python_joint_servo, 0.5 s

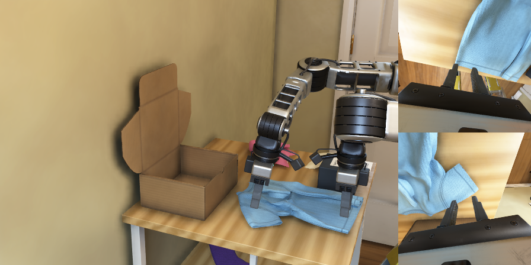R joints 93 6 -107 75 -92 73 -102, 503 9 63, 15 -2 -99, 14 99 0, 34. L joints 101 17 -114 125 87 -67 87, 278 33 59, 0 0 -100, -34 -94 0, 31. Torso joints 361. Base. Camera 557 1135 652, 8 -94 -34, -100 -8 0
right.servo_j([1.619, 0.112, -1.867, 1.317, -1.604, 1.267, -1.773])
right.gripper.move(0.034)
left.servo_j([1.768, 0.295, -1.997, 2.189, 1.519, -1.163, 1.520])
left.gripper.move(0.031)
torso.move(0.361)
base.move(0.000, 0.000, 0.000)

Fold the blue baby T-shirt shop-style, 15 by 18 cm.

right.servo_j([1.601, 0.075, -1.864, 1.261, -1.594, 1.269, -1.798])
left.servo_j([1.764, 0.323, -2.014, 2.196, 1.503, -1.157, 1.501])
